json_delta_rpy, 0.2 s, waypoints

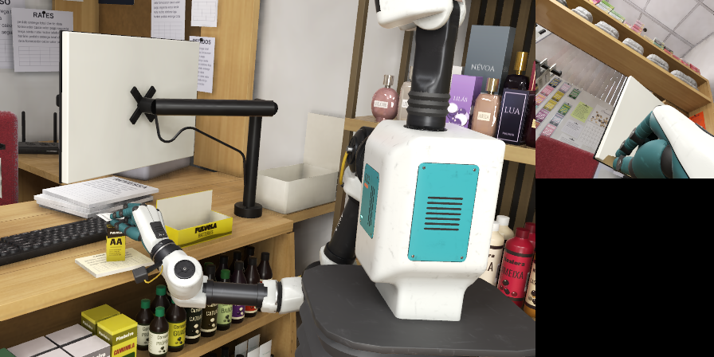R 544 -356 119, 78 -61 -14, 4 -17 98, 0, tips 14 40 126, 16 52 126, 7 43 70, -10 41 63, -21 39 57. Camera 339 889 526, -10 -97 -23, -99 8 8

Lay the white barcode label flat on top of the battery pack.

{"arm": {"position": {"x": 0.1, "y": -0.1, "z": -1.9}, "rotation": {"roll": 0.0, "pitch": 0.0, "yaw": -0.1}, "thumb": {"thumb_x": 1.1, "thumb_y": 7.3, "thumb_z": -1.9}, "index": {"index_x": 1.1, "index_y": -6.9, "index_z": -1.8}, "middle": {"middle_x": 0.0, "middle_y": 0.0, "middle_z": -0.1}, "ring": {"ring_x": -0.1, "ring_y": 0.2, "ring_z": -0.1}, "little": {"little_x": 0.3, "little_y": 0.0, "little_z": -0.1}}}
